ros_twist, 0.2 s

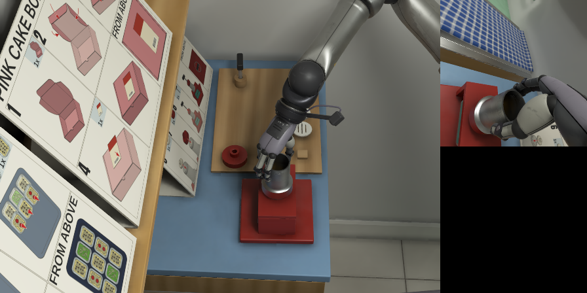R 488 -90 166, 0 1 -100, 75 66 0, 56, tips 13 5 104, 20 73 105, 5 73 106, -9 34 55. Base. Camera 615 860 1352, -1 -65 -76, -100 7 -4

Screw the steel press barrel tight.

twist: {linear: {x: 0.000, y: -0.001, z: -0.002}, angular: {x: 0.01, y: 0.00, z: -0.15}}
gripper: {position: 0.034}
thumb: {thumb_x: 0.000, thumb_y: 0.051, thumb_z: 0.000}
index: {index_x: 0.000, index_y: -0.051, index_z: 0.000}
middle: {middle_x: 0.000, middle_y: -0.052, middle_z: 0.000}
ring: {ring_x: 0.000, ring_y: 0.000, ring_z: 0.000}
cmd_vel: {linear: {x: 0.000, y: 0.000}, angular: {z: 0.00}}
